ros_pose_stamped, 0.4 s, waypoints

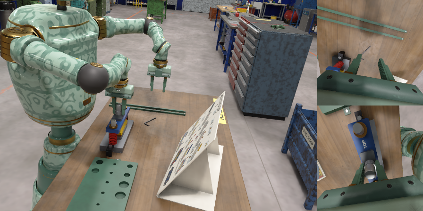R 298 13 130, 0 0 -100, -98 -20 0, 29. L 381 269 164, 0 0 -100, 97 25 0, 49. Base. Camera 786 -957 663, -28 87 -42, 94 34 9
right_pose: {position: {x: 0.2982, y: 0.0126, z: 0.1296}, orientation: {x: -0.775, y: 0.632, z: 0.000, w: 0.001}}
right_gripper: {position: 0.0293}
left_pose: {position: {x: 0.3808, y: 0.2686, z: 0.1644}, orientation: {x: 0.613, y: 0.790, z: 0.000, w: 0.003}}
left_gripper: {position: 0.0489}
base: {forward: 0.0000, left: 0.0000, turn_left: 0.000}

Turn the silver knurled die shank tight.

right_pose: {position: {x: 0.2981, y: 0.0119, z: 0.1301}, orientation: {x: -0.433, y: 0.901, z: -0.001, w: 0.000}}
right_gripper: {position: 0.0233}
left_pose: {position: {x: 0.3808, y: 0.2685, z: 0.1645}, orientation: {x: 0.613, y: 0.790, z: 0.000, w: 0.003}}
